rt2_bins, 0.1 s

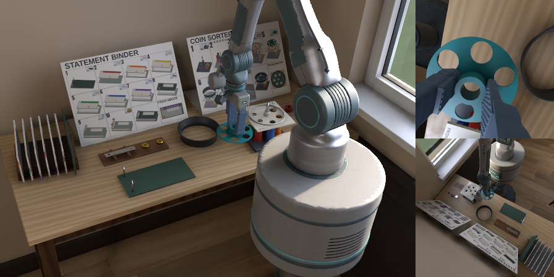R 409 70 122, 0 0 -100, 100 8 0, 35. Base. Camera -826 689 1076, 74 -32 -59, -37 -93 3

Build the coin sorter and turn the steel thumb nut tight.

0 131 120 144 128 128 128 185 128 128 128
